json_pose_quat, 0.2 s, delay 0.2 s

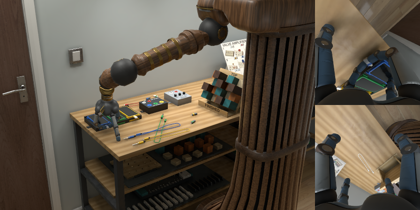R 411 -496 283, 0 0 -100, 0 100 0, 195, tips 0 -110 179, 109 0 179, 0 109 179, -109 0 179. L 518 574 24, 13 0 -99, -1 100 0, 11, tips 0 15 163, 124 0 173, 1 -16 163, -129 0 171. Base. Camera -1158 1356 938, 77 -51 -39, -55 -83 -1
{"right": {"position": [0.411, -0.496, 0.283], "rotation": [0.001, 0.000, -1.000, 0.000], "gripper": 0.195, "thumb": [0.000, -0.110, 0.179], "index": [0.109, 0.000, 0.179], "middle": [0.000, 0.109, 0.179], "ring": [-0.109, 0.000, 0.179]}, "left": {"position": [0.518, 0.574, 0.024], "rotation": [0.063, -0.004, 0.998, -0.001], "gripper": 0.011, "thumb": [0.000, 0.015, 0.163], "index": [0.124, 0.000, 0.173], "middle": [0.001, -0.016, 0.163], "ring": [-0.129, 0.000, 0.171]}, "base": [0.000, 0.000, 0.000]}

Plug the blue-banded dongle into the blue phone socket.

{"right": {"position": [0.412, -0.496, 0.283]}, "left": {"position": [0.518, 0.574, 0.020], "rotation": [0.065, -0.004, 0.998, -0.002], "gripper": 0.008, "thumb": [0.000, 0.014, 0.161], "index": [0.131, 0.000, 0.169], "middle": [0.001, -0.014, 0.160], "ring": [-0.135, 0.000, 0.166]}}
